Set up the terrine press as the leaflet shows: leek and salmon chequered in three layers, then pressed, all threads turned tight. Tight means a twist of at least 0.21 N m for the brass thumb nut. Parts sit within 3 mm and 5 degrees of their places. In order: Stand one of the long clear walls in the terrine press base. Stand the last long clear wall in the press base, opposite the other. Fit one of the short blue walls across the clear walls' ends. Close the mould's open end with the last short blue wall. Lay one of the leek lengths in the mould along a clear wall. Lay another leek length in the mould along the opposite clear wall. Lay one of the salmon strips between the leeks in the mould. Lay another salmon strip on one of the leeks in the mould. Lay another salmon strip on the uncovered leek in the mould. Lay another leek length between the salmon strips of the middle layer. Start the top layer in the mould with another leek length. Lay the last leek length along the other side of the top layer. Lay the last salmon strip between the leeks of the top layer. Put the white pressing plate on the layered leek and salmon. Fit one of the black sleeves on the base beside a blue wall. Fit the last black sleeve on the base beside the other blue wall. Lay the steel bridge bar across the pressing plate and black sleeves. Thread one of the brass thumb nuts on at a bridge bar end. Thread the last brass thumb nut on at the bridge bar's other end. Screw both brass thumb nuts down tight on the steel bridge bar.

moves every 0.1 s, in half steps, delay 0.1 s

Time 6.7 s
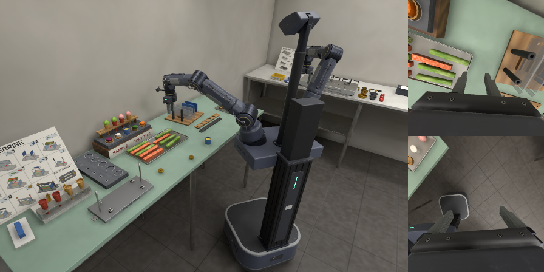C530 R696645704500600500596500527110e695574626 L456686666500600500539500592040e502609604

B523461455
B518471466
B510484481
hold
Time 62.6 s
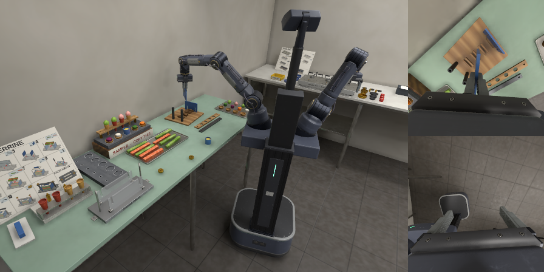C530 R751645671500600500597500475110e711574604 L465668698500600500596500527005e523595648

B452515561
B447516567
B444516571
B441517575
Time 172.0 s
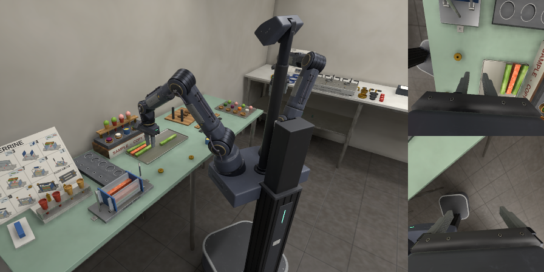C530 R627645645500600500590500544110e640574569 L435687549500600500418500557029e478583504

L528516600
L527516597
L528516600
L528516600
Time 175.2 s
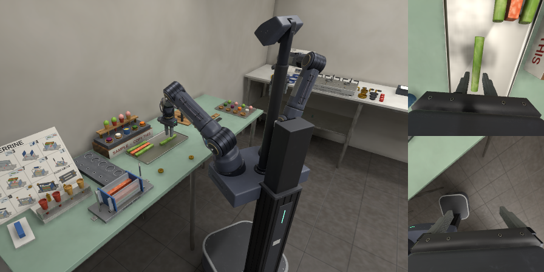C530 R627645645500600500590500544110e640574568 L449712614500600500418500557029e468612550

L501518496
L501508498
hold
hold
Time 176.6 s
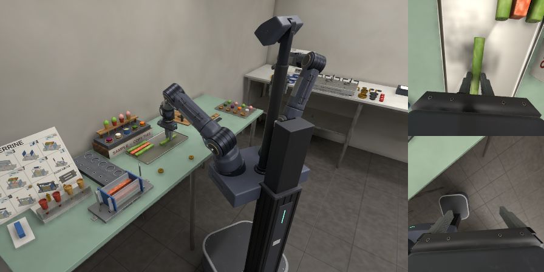C530 R627645645500600500590500544110e640574568 L449716613500600500418500557020e467613550

L499440491e503472478
L494424475e505458466
L487434445e503452448
L477454417e497452432
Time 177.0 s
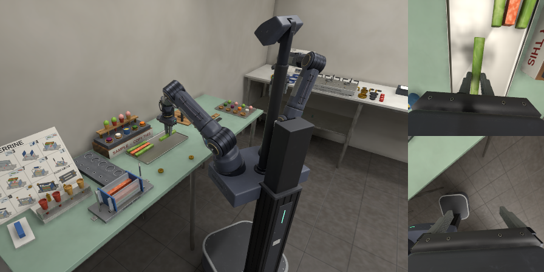C530 R627645645500600500590500544110e640574568 L448703610500600500418500557020e468604542

L472468402e497456427
L471472398e502458425
L473476398e507464429
L473476398e510468432
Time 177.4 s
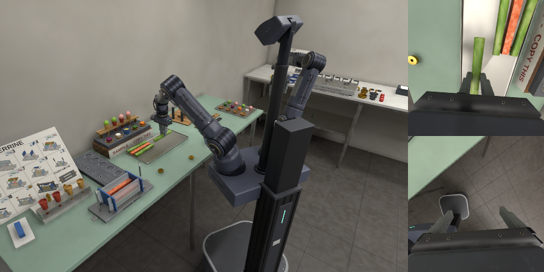C530 R627645645500600500590500544110e640574569 L442696589500600501418500557020e469594525

L472474396e515468431
L471474398e520470435
L472476400e521474442
L472476396
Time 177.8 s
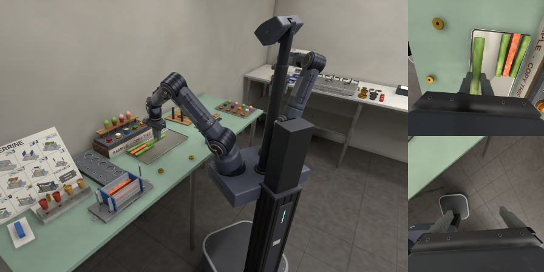C530 R627645645500600500590500544110e640574569 L436691566500600500418500557020e473588510

L473476398
L473474396
L474474401
L472476400
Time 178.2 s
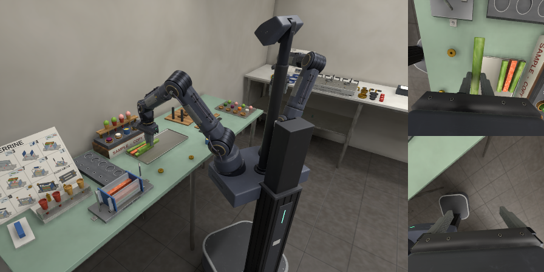C530 R627645645500600500590500544110e640574569 L430686544500600500418500557020e480583500

L472476400499500502500
L471476398
L473476398
L473478398
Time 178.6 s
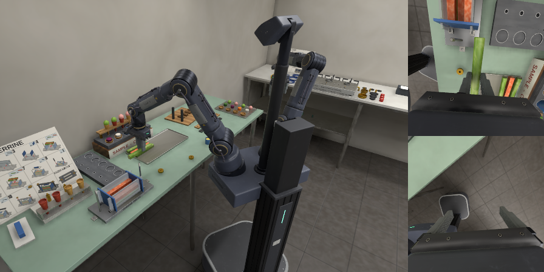C530 R627645645500600500590500544110e640574569 L423681522500600500418499557020e485580495

L473482398
L472486396
L473498396
L474512401
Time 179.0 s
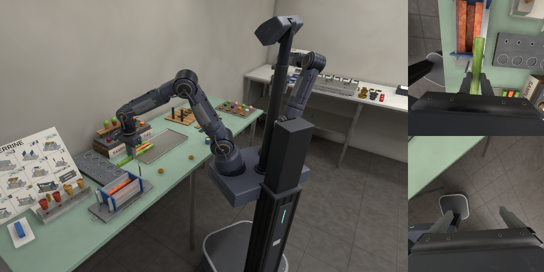C530 R627645645500600500590500544110e640574569 L417677500500600500418499557020e484581492

L478538419
L485558442e465528480
L492554466
L499536485
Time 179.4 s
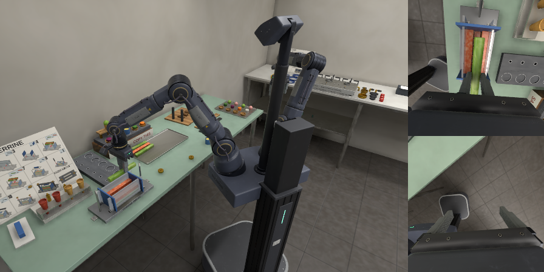C530 R627645645500600500590500544110e640574569 L412687484500600500418500557020e477586488

L501518496
hold
hold
hold
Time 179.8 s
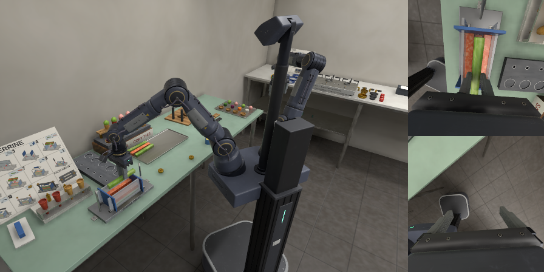C530 R627645645500600500590500544110e640574569 L412690483500600500418500557020e476587488

hold
hold
L504498501
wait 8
L497500491506502496500
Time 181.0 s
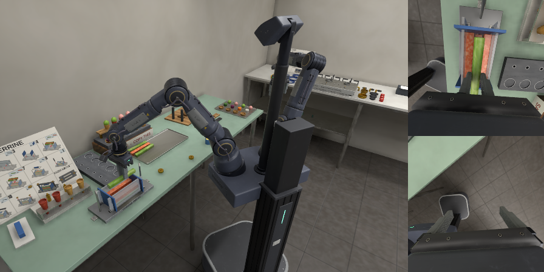C530 R627645645500600500590500544110e640574569 L412690483500600500418500557020e476587488

L491504482509504492500
L493510483
L497512491
L499508496
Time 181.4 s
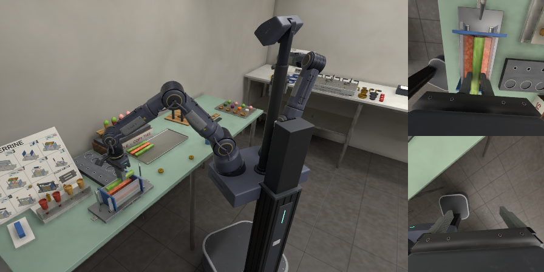C530 R627645645500600500590500544110e640574569 L411692480503600504419500559020e473590486

L501506496
L501512498497500503500
L502522501494500504500
L504536501494500504500
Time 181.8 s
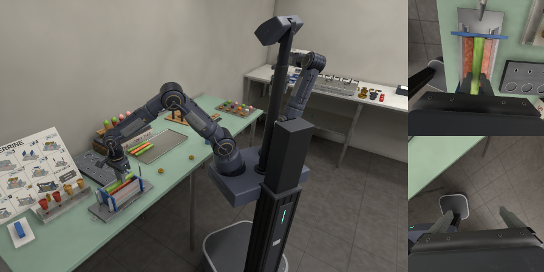C530 R627645645500600500590500544110e640574569 L410696480502600502419500559020e472591487

L503548499
L503540499
L503524499499500502500
L502510501
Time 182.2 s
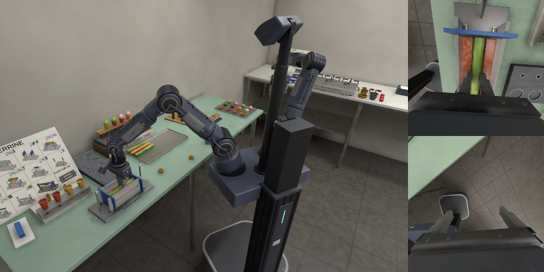C530 R627645645500600500590500544110e640574569 L410704480500600500419500558020e469594487

L502502501
hold
hold
L503498499500500500513
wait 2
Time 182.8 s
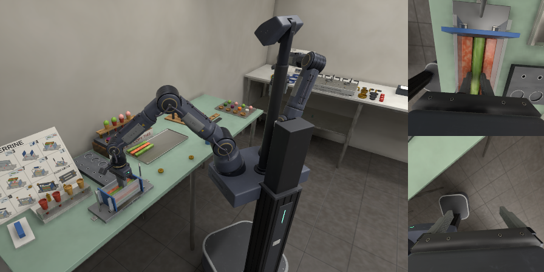C530 R627645645500600500590500544110e640574569 L411705480500600500419500558021e468594487

hold
hold
hold
L501484498
L502466501
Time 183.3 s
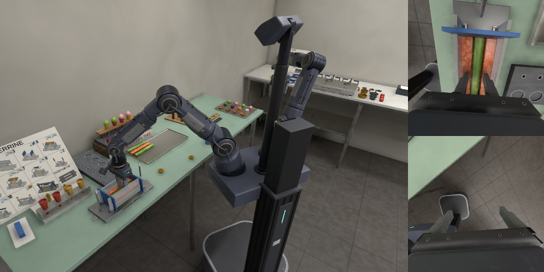C530 R627645645500600500590500544110e640574569 L411705481500600500419500558033e469594487

L502444513
L499432534
L499450565
L498478594500502500497
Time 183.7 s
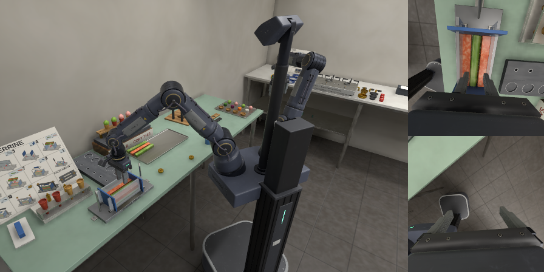C530 R627645645500600500590500544110e640574569 L410693486500600500419500558033e474588490

L498496607
L499500609e488504523
L500500608
L500502608500502500500
